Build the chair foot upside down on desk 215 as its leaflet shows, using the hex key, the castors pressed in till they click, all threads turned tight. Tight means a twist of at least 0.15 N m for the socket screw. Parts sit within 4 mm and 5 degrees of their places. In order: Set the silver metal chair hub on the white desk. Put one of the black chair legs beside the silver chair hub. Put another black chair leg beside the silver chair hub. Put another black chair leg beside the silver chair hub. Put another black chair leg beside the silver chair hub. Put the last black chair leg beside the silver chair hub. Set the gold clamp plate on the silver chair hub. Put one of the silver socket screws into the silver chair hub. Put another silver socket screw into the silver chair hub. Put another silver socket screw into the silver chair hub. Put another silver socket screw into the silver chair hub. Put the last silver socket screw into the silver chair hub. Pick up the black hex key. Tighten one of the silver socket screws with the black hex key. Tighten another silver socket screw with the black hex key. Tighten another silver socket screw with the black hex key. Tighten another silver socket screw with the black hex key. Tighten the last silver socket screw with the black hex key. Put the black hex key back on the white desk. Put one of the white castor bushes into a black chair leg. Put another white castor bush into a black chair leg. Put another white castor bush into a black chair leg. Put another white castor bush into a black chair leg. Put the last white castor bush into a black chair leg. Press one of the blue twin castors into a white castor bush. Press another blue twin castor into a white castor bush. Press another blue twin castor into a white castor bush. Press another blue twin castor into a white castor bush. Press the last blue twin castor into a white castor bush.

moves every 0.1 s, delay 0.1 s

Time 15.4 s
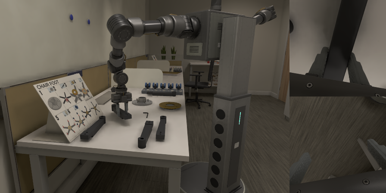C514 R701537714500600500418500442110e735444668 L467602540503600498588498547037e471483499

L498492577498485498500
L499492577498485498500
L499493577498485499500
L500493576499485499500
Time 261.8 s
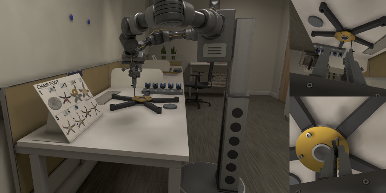C514 R480582645500600500461500592005e525486676 L490536537517571569403500524030e521473442

R500501503500568500500e502505502
R500501503500569501500e502500503
R501501503500568500500e501501502
R501501503500568500500e501501502
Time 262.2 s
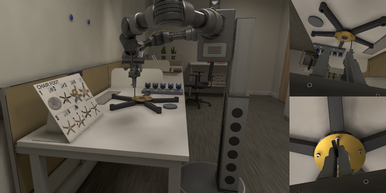C514 R480582646500600500546500589005e526488677 L490536537517571569403500524030e521473442

R502501503501568500500e501499501
R502501502501567500500e501499501
R502501502501567500500e500501500
R502501501501568500500e501500500
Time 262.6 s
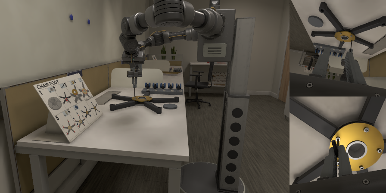C514 R481582646500600500598500521005e526488678 L490537537517571569403500524030e521473442

R502501501501567500500e501500500
R502501500500567500500e501499501
R502501500500567500500e500498500
R502501499500568500500e500500500
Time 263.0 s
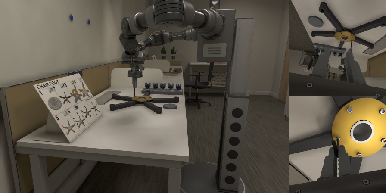C514 R481582646500600500579500438005e527489678 L490536537517571569403500524030e521473442

R502501499500566499500e500500499
R501501499500558499500
R501500499500545499500e499501498
R501497499501527500500
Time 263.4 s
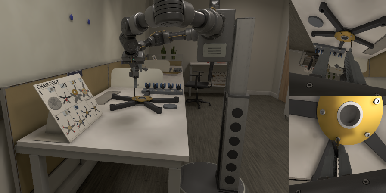C514 R482582645500600500509500400005e527489678 L490536537517571569403500524030e521473442

R501493500501510500500e499488499
R501492501500491500500
R500493502500474499500
R500497501500456500500
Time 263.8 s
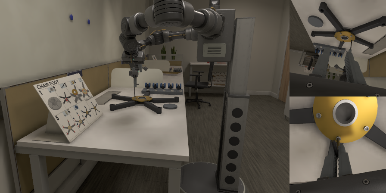C514 R482580645500600500502500400005e526486678 L490536537517571569403500524030e521473442

R499498502500443500500
R499498502500435500500
R499498502500433500500
R498497501500432500500
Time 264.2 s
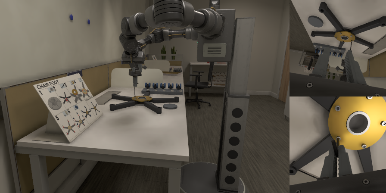C514 R482579646501600500568500427005e526482677 L490537537517571569403500524030e521473442

R498498501500433500500
R497497500500433500500
R498498500500433500500
R498497500500432500500e499493497
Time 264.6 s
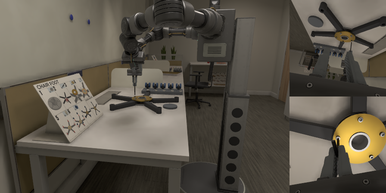C514 R481579646500600500600500506005e525477675 L490537537517571569403500524030e521473442

R498498499500433500500e499499501
R498498499500433500500
R498498498500432500500e499498499
R499498498500432500500e500500500
